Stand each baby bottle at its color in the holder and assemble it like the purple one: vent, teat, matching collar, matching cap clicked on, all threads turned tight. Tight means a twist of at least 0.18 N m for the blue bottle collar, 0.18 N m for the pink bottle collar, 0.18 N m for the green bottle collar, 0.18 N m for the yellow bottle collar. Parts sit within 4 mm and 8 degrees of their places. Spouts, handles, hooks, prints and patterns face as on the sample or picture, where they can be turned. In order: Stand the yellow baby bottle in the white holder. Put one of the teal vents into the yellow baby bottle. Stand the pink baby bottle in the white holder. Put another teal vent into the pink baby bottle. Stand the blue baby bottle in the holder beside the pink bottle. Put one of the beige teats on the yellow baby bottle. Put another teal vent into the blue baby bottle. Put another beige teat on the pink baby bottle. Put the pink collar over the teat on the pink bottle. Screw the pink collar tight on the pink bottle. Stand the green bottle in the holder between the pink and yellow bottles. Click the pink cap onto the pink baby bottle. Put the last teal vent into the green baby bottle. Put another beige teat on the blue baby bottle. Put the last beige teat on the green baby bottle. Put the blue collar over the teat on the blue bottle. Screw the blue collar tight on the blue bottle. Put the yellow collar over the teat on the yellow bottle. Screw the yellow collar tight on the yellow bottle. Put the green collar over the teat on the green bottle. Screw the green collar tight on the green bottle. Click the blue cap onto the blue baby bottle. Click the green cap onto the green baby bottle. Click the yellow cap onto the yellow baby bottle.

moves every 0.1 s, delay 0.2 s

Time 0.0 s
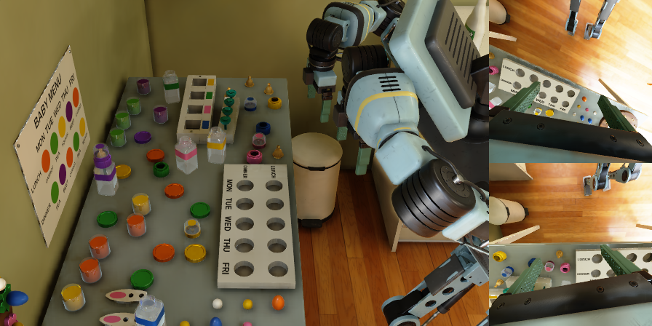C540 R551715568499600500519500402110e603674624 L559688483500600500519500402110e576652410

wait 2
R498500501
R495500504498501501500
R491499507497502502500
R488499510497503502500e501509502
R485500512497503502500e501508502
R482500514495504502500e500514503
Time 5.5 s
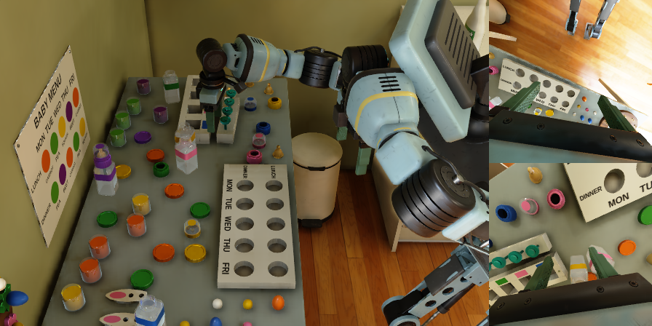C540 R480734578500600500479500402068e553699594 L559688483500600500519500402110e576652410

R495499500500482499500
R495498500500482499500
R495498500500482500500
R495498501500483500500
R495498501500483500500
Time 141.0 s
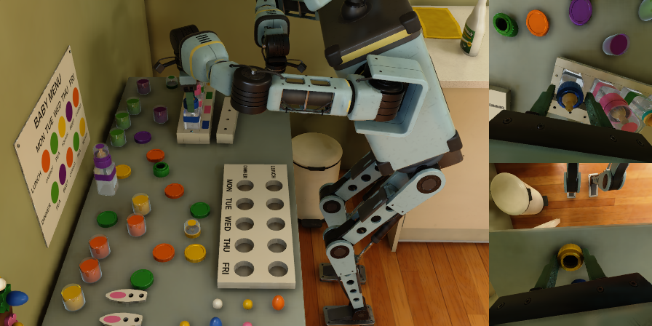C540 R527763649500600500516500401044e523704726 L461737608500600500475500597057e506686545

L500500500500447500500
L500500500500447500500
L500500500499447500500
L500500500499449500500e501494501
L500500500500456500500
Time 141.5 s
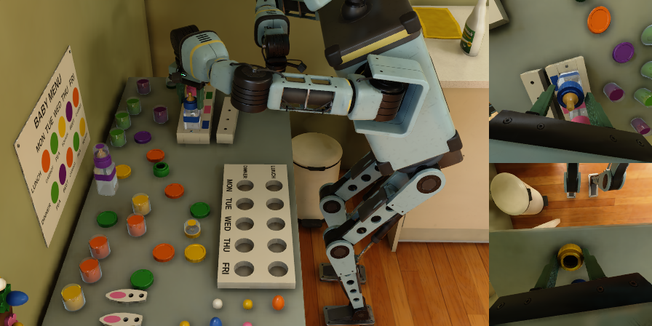C540 R527764649500600500516500401044e523704726 L461737608500600500405500532057e506685545

L500500500500466500500
L500501500500481500500
hold
hold
L500499500500500500500
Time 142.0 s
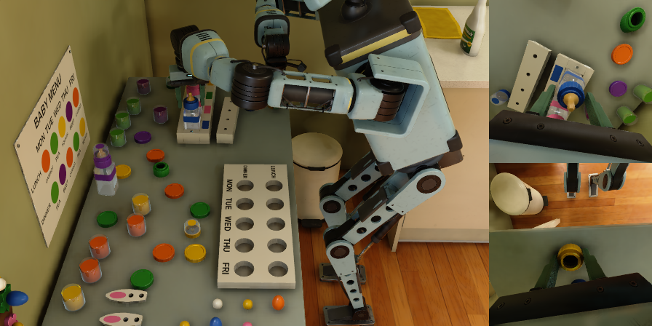C540 R527764649500600500516500401044e523704726 L461737608500600500402500482057e506683545

hold
L500500500500500500484
L500500500500502500500
L500500500500506500500
L500500500500516500500
L500500500500527500500
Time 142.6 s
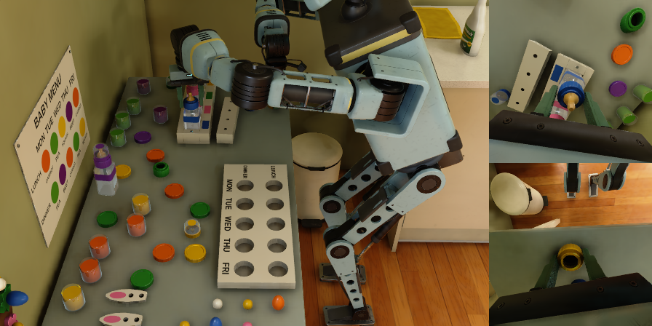C540 R527764649500600500516500401044e523704726 L461737608500600500401500484044e506683545

L500500500500539500495
L500500500500548500500
L500501500500552500500
L500500500501552500500
L500500500501552500500
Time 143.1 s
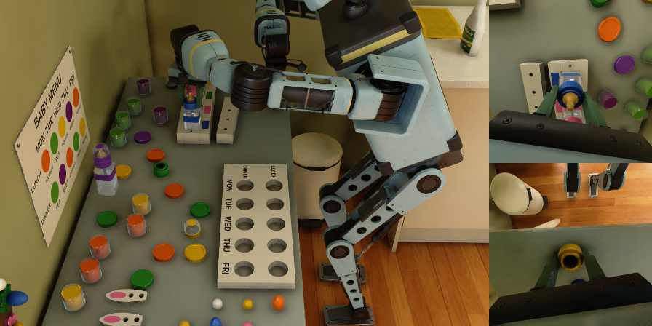C540 R527764649500600500516500401044e523704726 L461737608500600500412500548044e506685545

L500500500500552500500
L500500501500552500500
L500500501501552500500
L500501500501553499500
L500501501501552499500
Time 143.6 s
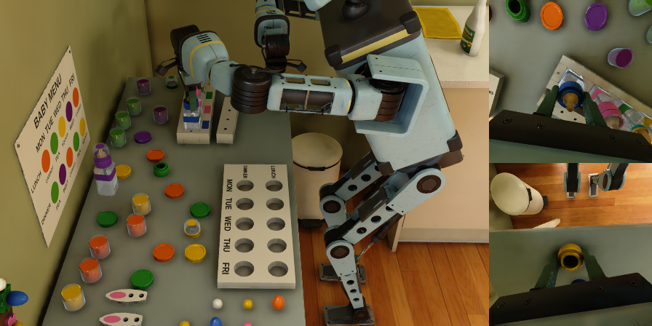C540 R527764649500600500516500401044e523704726 L461737608500600499490501600044e506686545

L500500501501552500500
L501501501501552500500
L501501501501552499500
L500501501501552499500
L500501501501553499500
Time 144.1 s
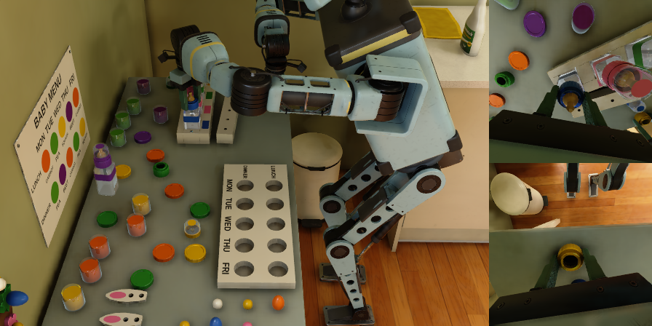C540 R527764649500600500516500401044e523704726 L461737608500600499577501564044e506688545

L501501501501553499500
L501501501501552499500e500500499
L501501500500552499500
L500501500500552499500
L500501500500552499500
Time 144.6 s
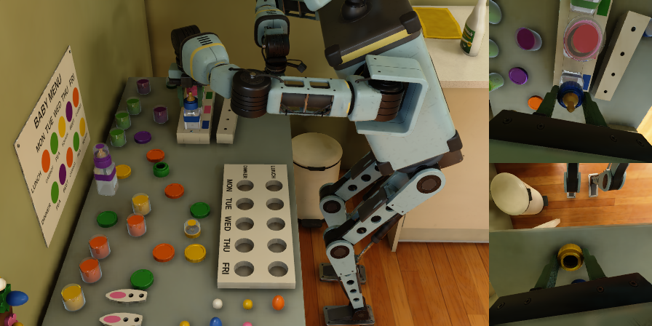C540 R527764649500600500516500401044e523704726 L461737608499600500596500472044e506688545

L500501500500552500500
L500501500500553500500
L500501500500553499500
L500501500500552499500
L500501500500552500500
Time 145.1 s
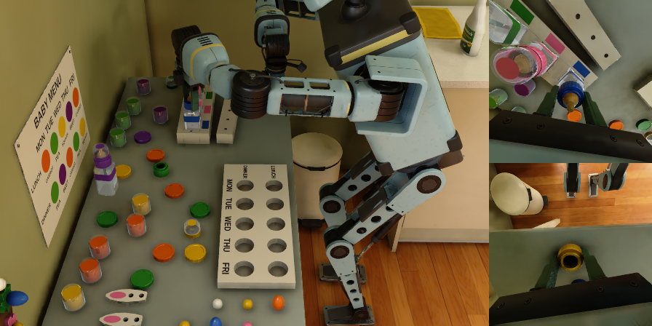C540 R527764649500600500516500401044e523704726 L461737608499600500530500405044e505689545

L500501500500551500500
L500501500500544500500
L500500500500534500513
L500500500500521500500
hold
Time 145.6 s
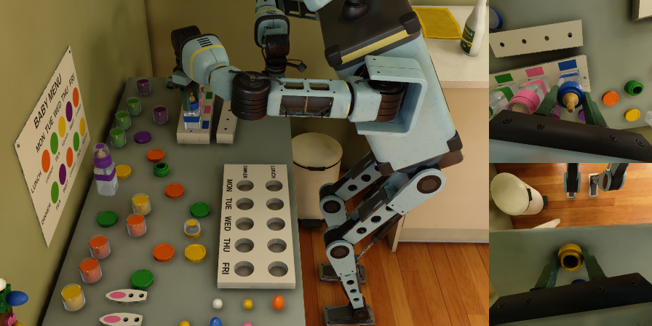C540 R527764649500600500516500401044e523704726 L461738608499600500445500417044e505690545

L500500500500490500500
L500500500500474500500
L500500500500460500500
L500500500500452500500e500495501
L500500500500448500500
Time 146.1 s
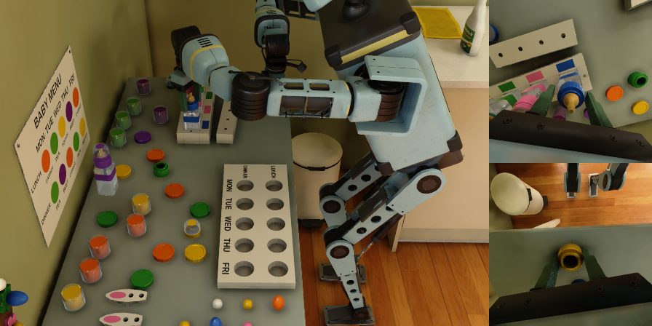C540 R527764649500600500516500401044e523704726 L461738608500600500456500410057e505690545

L500500500500447500500
L500501500500447500500
L500500500500447500500
L500499500500447500500
L500499500499447500500
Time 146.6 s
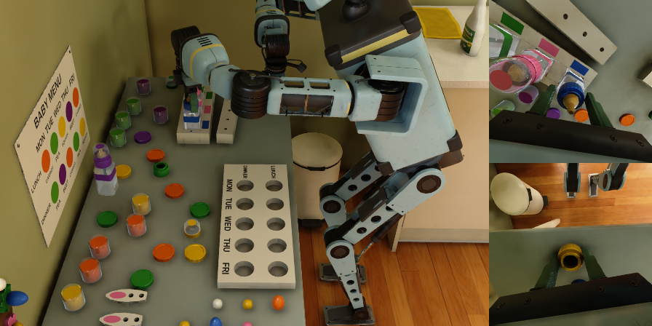C540 R527764649500600500516500401044e523704726 L461738608500600500550500413057e506689545

L500500500499447500500
L500500500500447500500
L500500500500447501500
L500500500500448500500
L500500500500448500500e500494501
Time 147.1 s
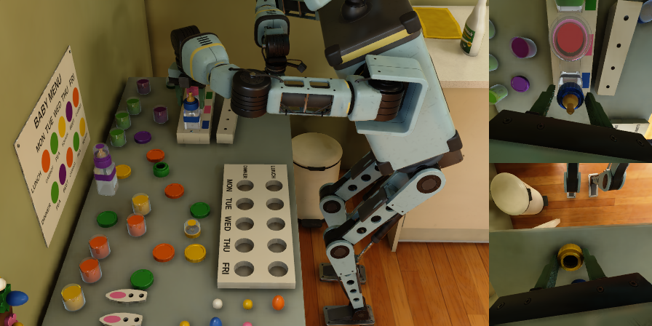C540 R527764649500600500516500401044e523704726 L461738608500600500600500495057e506689545

L500500500500447500500
L500500500499447500500
L500500500499447500500
L500500500500447501500
L500500500500447501500
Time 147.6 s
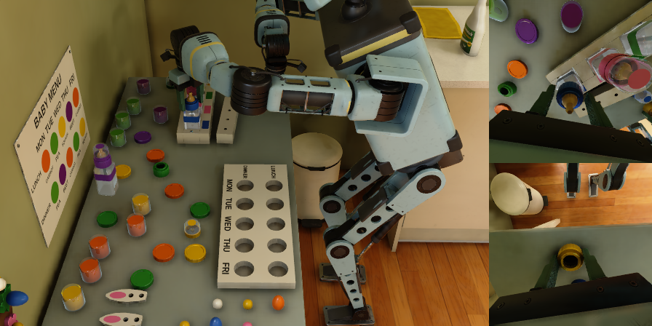C540 R527764649500600500516500401044e523704726 L461738608501600499560500580057e506687546

L500500499500447500500
L500500500500447500500
L500500500500447500500
L500500500500447500500
L500500500500448500500
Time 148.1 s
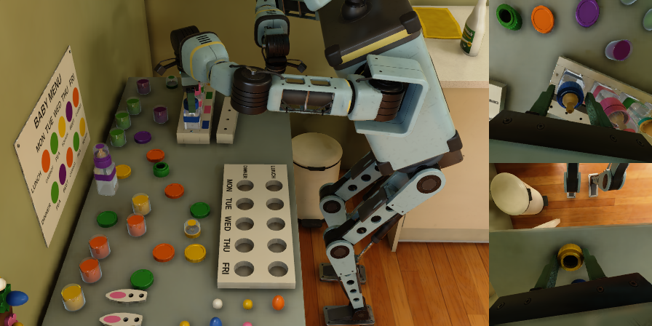C540 R527764649500600500516500401044e523704726 L461738608500600500465500594057e506686545

L500500500500447500500
L500500500500447499500e501494500
L500500500500448499500
L500500500499456500500
L500500500499467500500
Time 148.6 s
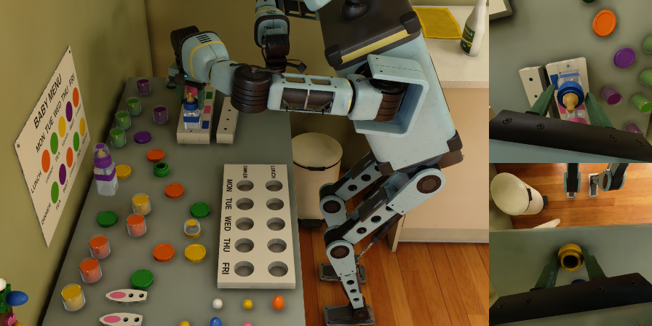C540 R527764649500600500516500401044e523704726 L461738608500600501403500523057e506684545

L500500501500481500500
hold
L500500500500499500500
hold
L500500500500501500483
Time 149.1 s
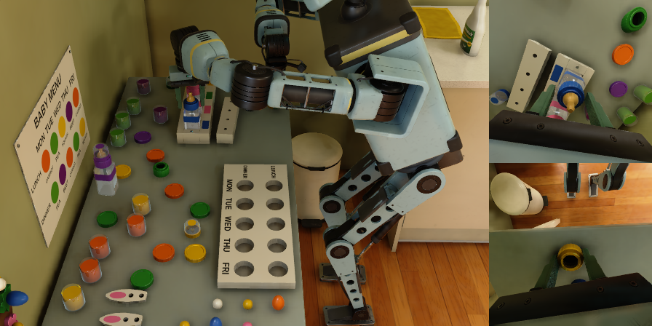C540 R527764649500600500516500401044e523704726 L461738608500600500402500481057e506683545

L500500500500502500500
L500500500500505500500
L501500500500514500500
L501500500500524500500
L500500500500537500495
L500501500500548500500
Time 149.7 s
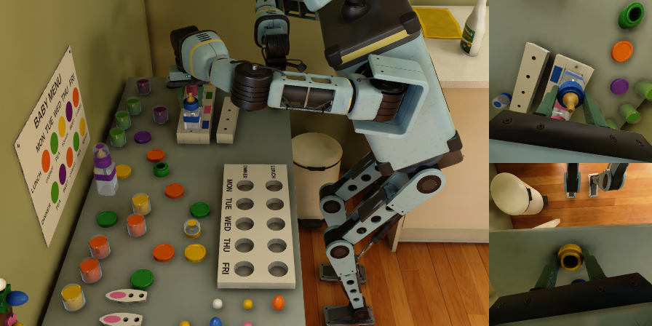C540 R527764649500600500516500401044e523704726 L461738608500600500400500497045e506684545

L500501500501552500500
L500500500501553500500
L500500500500554500500
L500501500500552500500
L500500500500542500500
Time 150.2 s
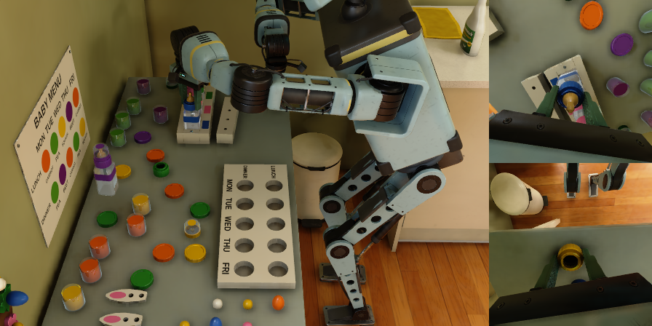C540 R527764649500600500516500401044e523704726 L461738608500600500435500576045e506686545

L500500500501532500500
L501500501500525499500
L500501501500521500500
L500501500500516500500
L500500500500511500500
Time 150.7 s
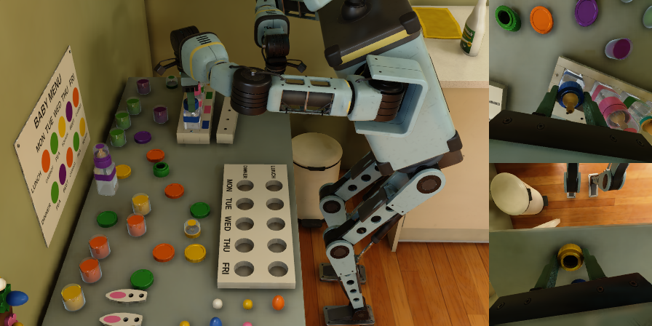C540 R527764649500600500516500401044e523704726 L461738608501600500494500600045e506687545

L500500500500507500500
hold
hold
L500500501500501500517
hold
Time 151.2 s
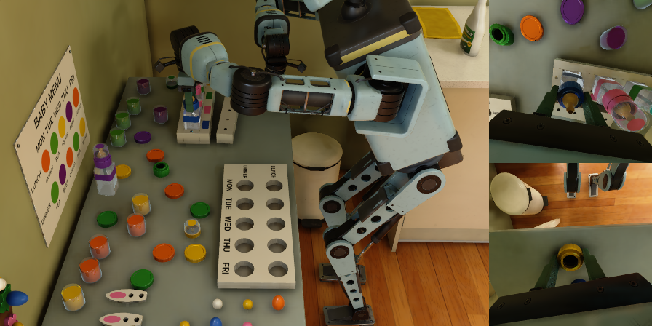C540 R527764649500600500516500401044e523704726 L461738608501600500508500600045e506687545

L500500500
hold
R500499500 L500499499
R500493500 L500492500
R499483500 L499483499500501500500
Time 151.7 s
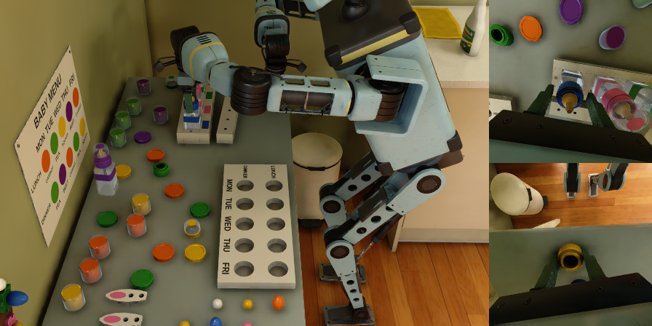C540 R527763649500600500516500401044e523704726 L461738608501600500508500600062e506687545

R499469500 L498472497500505500500
R498459501500499500500 L497465493500510500500
R491459503500496500500 L493469483500514500500
R482465506500493499500 L488482472500516500500
R468472510500493499500e507482508 L484499463501517500500
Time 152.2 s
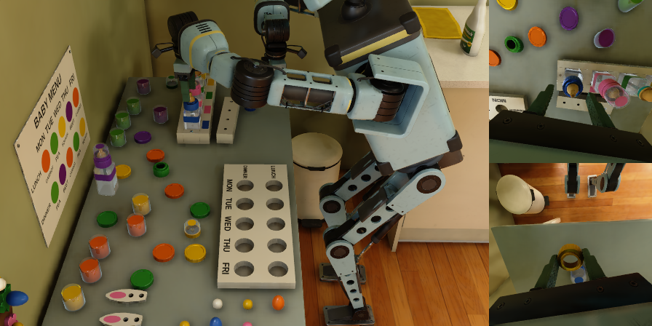C540 R525747650499600500518500402044e523695727 L460724604500600500522500598062e507680544

R458478514500493500500e507487507 L481512457500517500500
R454481516501493500500 L481522456500517500500
R453482517501492500500 L482528458500517500500
R452482517500492501500 L483529459500518500500
R453483516500493501500 L483529460500518500500
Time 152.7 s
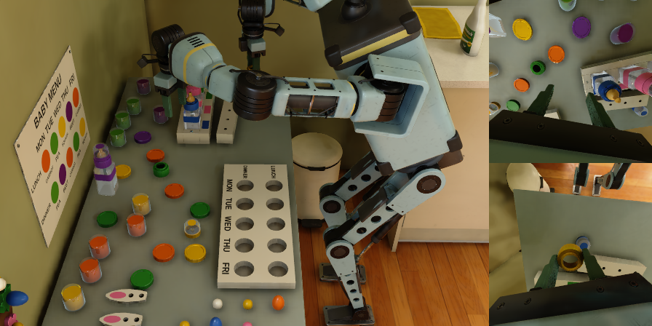C540 R503734657501600500532500405044e526689730 L450730582500600500551500586062e508685532

R452483516500493501500 L483530461500517500500
R452483516501492500500e493490489 L485531464500517500500
R453483516501492500500 L489531474500517500500
R456484516501493501500 L493528484500517500500
R462490514500493501500 L497522492500512500500
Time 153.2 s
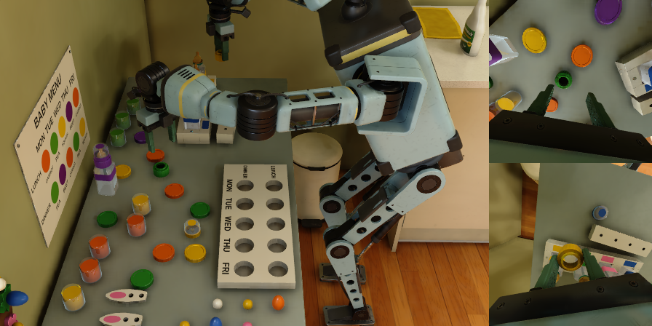C540 R478724665501600500545499411044e523685725 L442746563500600500576500565062e509693525

R468494511500493501500 L499514497500507501500
R477499507501495501500 L500508499
R486502504501497501500
R494503502
hold
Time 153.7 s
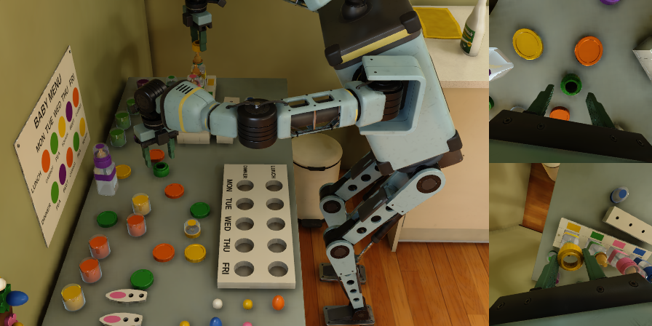C540 R463721671500600500554500416044e519685719 L441754561500600500584500554062e510697525

R500500500
hold
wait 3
R499506499
R499513498 L500501501
R499521499 L499505502
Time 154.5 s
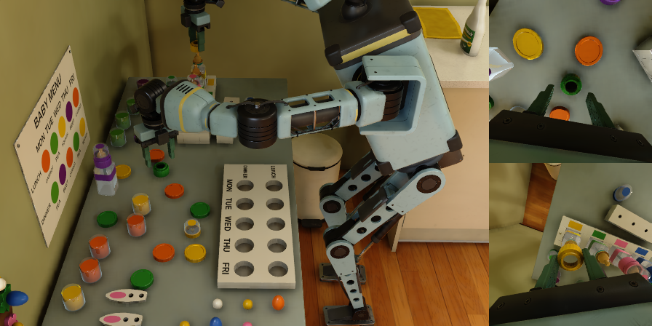C540 R462722671500600500554500416044e519685719 L441754561500600500584500555062e510697525

R500524500 L498510502
R500522500e501506503 L498516502
R500517500e501504502 L499520501
R500511500 L500517500
R500509500 L500510500500500500500
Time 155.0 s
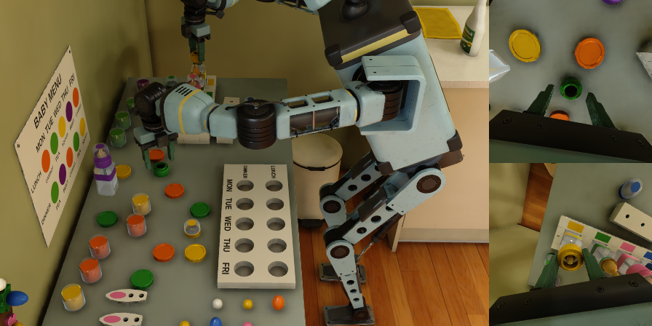C540 R462733670500600500554500416044e519689720 L440759562500600500584500555062e509700526

L501506500
L500502500
hold
L499499500500500500472
hold
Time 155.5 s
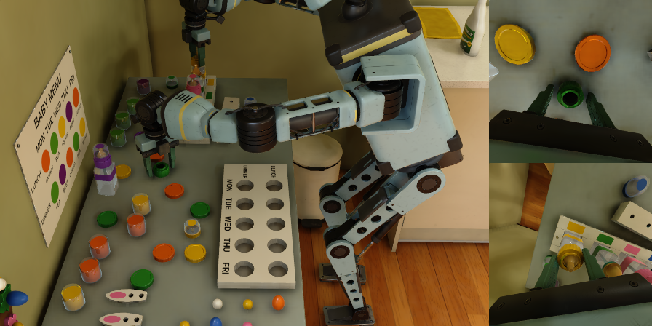C540 R462735670500600500554500416044e520690721 L441763562500600500584500555062e509701527

hold
hold
hold
hold
R500503500500513500500
R500503500500528500500
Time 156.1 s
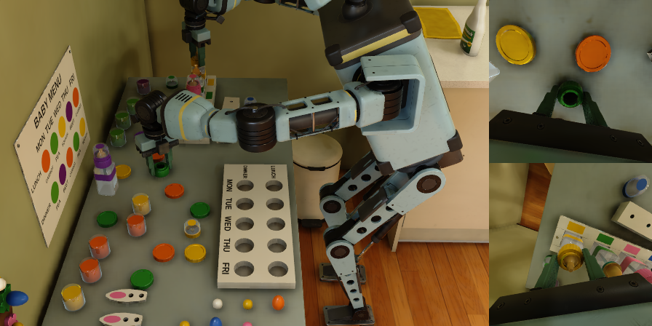C540 R462735670500600500554500416044e520691721 L441763562500600500584500555045e509701527

R500503500500541500500
R500503500500550500500e501498501
R500503500500554500500
R500503500500555500500
R500503500500555500500
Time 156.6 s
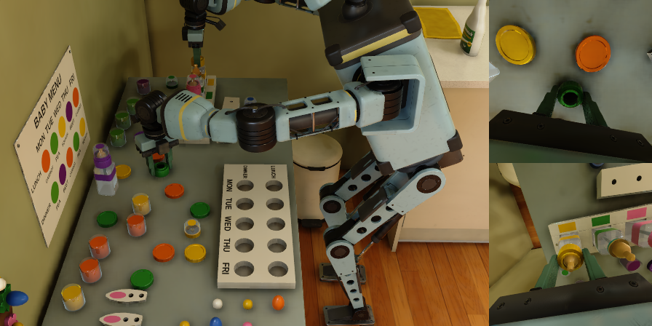C540 R462735670500600500481500402044e520690721 L441763562500600500584500555045e509701527

R500503500500555500500e501498501
R500503500500555500500
R500503500500555500500
R500503500500555501500
R500503500500553501500e499500500
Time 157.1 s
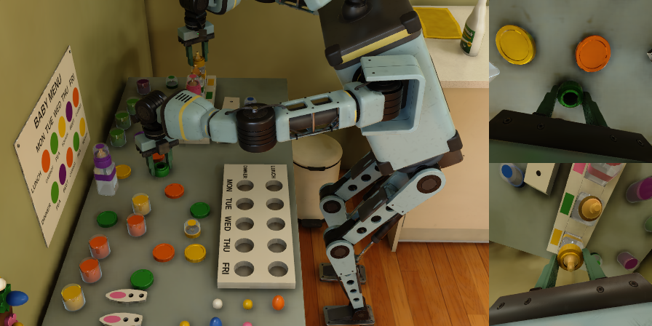C540 R462736670500600500407500464044e520690721 L441763562500600500584500555045e509702527

R499503500500546500500 Le499498500
R499502500500536500512 L500501500
R500502500500523500500
hold
R500500500500491501500
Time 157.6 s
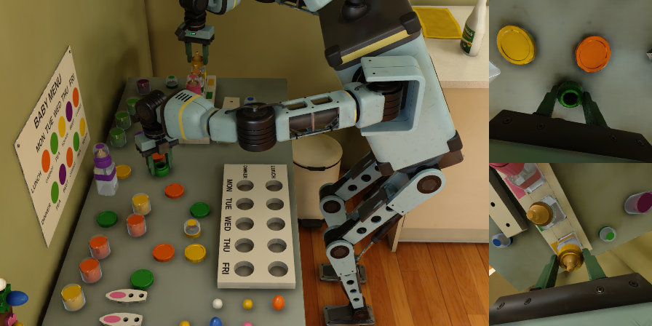C540 R462736670500600500407500536057e520690721 L441763562500600500584500555045e509701526

R499500500500474500500
R500500500500461500500
R500500500500452500500e500498500
R500500500500448499500
R500499500500447499500
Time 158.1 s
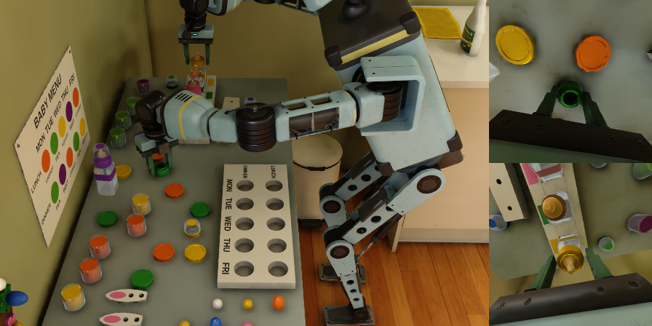C540 R462736670500600500401500485056e520690721 L441763562500600500584500555045e509701526

R500500500500448500500
R500501500500448500500e501498501
R500501500500448499500
R500499500500447499500
R500500500500447499500
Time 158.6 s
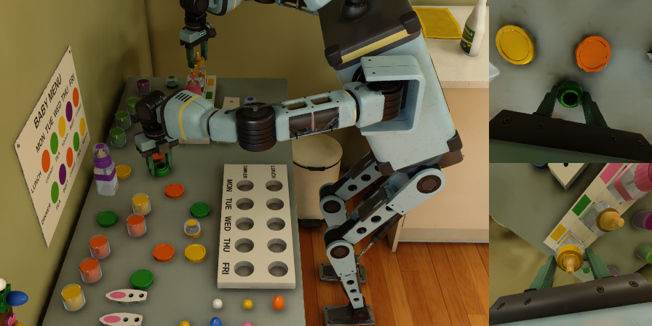C540 R462736670500600500457500410056e520690721 L441763562500600500584500555045e509701527

R500500500500448500500
R500500500500448500500e500498500
R500500500500447499500
R500500500500447499500
R500501500500448499500
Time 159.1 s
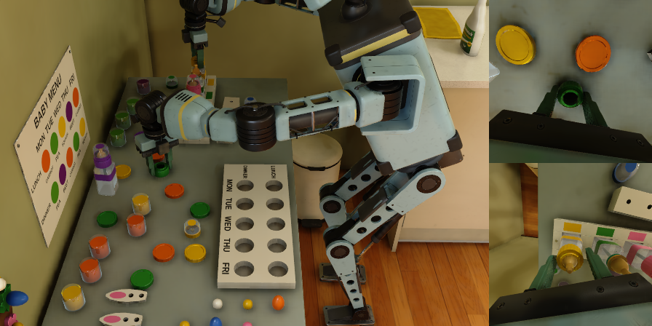C540 R462736670500600500552500415056e520691721 L441763562500600500584500555045e509701527

R500500500500448500500e500499501
R500500500500447500500
R500500500500447500500
R499499500499448499500
R500501500500448499500e500499499
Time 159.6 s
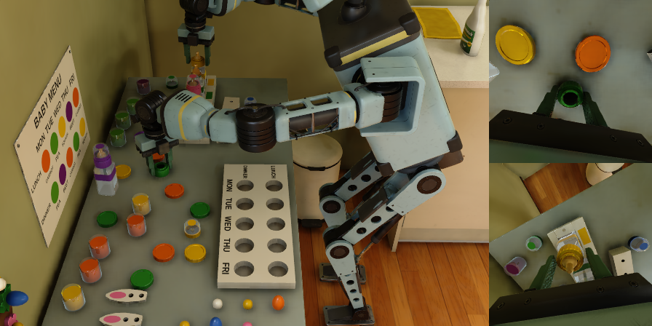C540 R462736670500600500600500496056e519692721 L441763562500600500584500555045e509701526

R500500500500447500500
R500500500500447500500
R500502500500447499500
R499500500500448500500e500498500
R500500500500448500500
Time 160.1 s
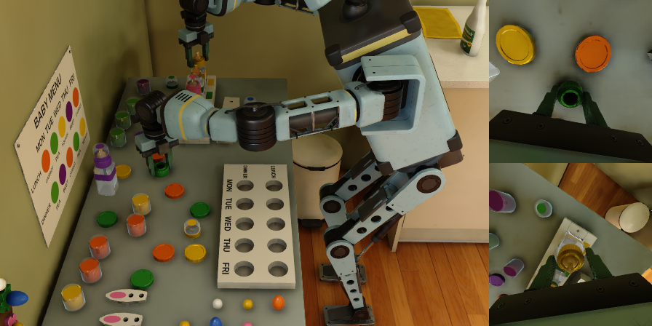C540 R462736670500600500559500581056e519692720 L441763562500600500584500555045e509701527

R500499500500447499500
R500500500500448499500
R500500500499456500500e500499501
R500500500500467500500
R500500500500481500500
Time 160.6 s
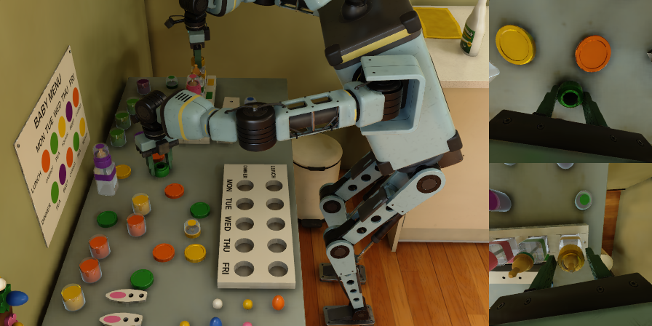C540 R462736670500600500470500595056e519692721 L441763562500600500584500555045e509701527

hold
hold
hold
R500500500500502500484
R500500500500506500500
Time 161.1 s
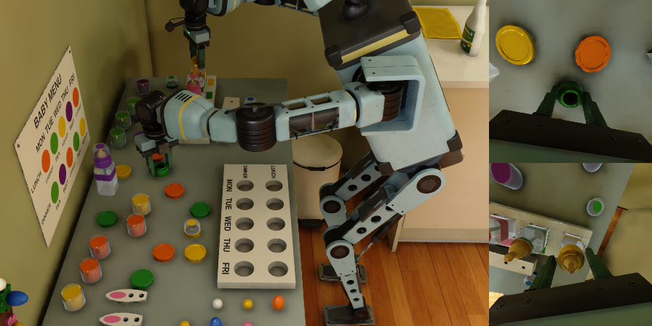C540 R462736670500600500455500589056e519692721 L441763562500600500584500555045e509701527

R500500500500516500500
R500500500500527500500
R500500500500539500500e500498500
R500500500500548501495
R500500500500552501500
